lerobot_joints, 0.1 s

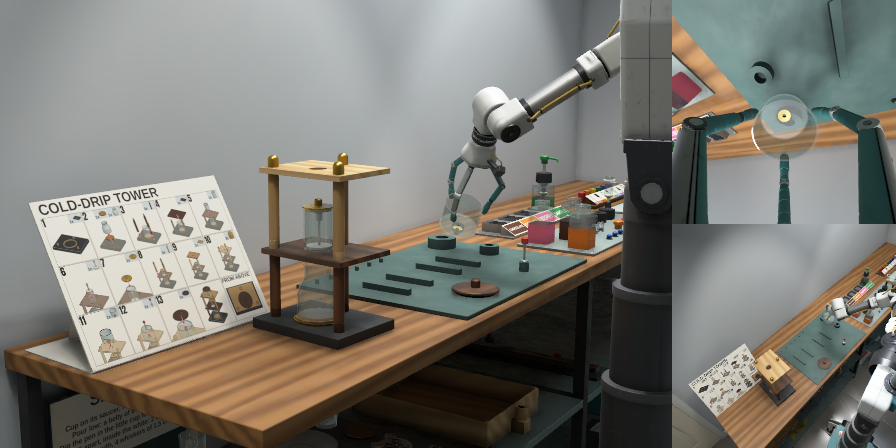R joints 61 80 -96 98 42 -52 19, 532 -648 126, 34 -37 -87, 88 46 15, 89, tips 0 -50 199, 45 26 199, -44 26 199. Torso joints 528. Base. Camera -185 1524 518, 43 -88 -19, -90 -44 0
{"j1.pos": 61.5, "j2.pos": 79.9, "j3.pos": -96.1, "j4.pos": 98.3, "j5.pos": 41.8, "j6.pos": -51.9, "j7.pos": 18.5, "grip.pos": 51, "thumb_x.pos": 0.0, "thumb_y.pos": -49.6, "thumb_z.pos": 199.0, "index_x.pos": 45.3, "index_y.pos": 26.4, "index_z.pos": 199.5, "middle_x.pos": -43.9, "middle_y.pos": 26.1, "middle_z.pos": 199.1, "t1.pos": 527.6, "forward.pos": 0.0, "left.pos": 0.0, "turn_left.pos": 0.0}

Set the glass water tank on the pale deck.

{"j1.pos": 63.2, "j2.pos": 79.7, "j3.pos": -94.4, "j4.pos": 103.5, "j5.pos": 43.6, "j6.pos": -58.1, "j7.pos": 19.1, "grip.pos": 43, "thumb_x.pos": 0.0, "thumb_y.pos": -30.2, "thumb_z.pos": 196.5, "index_x.pos": 18.8, "index_y.pos": 10.9, "index_z.pos": 195.7, "middle_x.pos": -18.4, "middle_y.pos": 10.5, "middle_z.pos": 195.2, "t1.pos": 527.6, "forward.pos": 0.1, "left.pos": -0.1, "turn_left.pos": 0.0}
